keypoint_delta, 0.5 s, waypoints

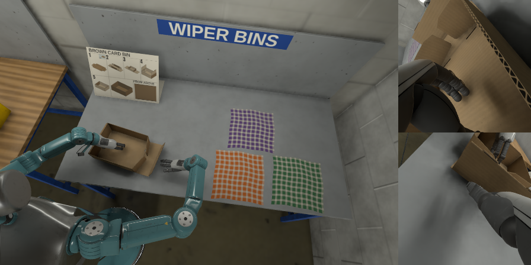R -65 1145 324, -2 100 -7, -91 2 41, 28, tips 55 104 75, 26 141 100, 5 153 102. L -429 1138 460, 3 97 24, -100 0 10, 61, tips 15 -8 124, 21 -84 126, 4 -85 125. Base. Camera 1978, 4 90 44, 100 -5 0

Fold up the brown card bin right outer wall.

R494511502502501499494500504t500500500i500503495m501500500 L503513501485497501496504500t500500500i502489499m500500500 B500500500
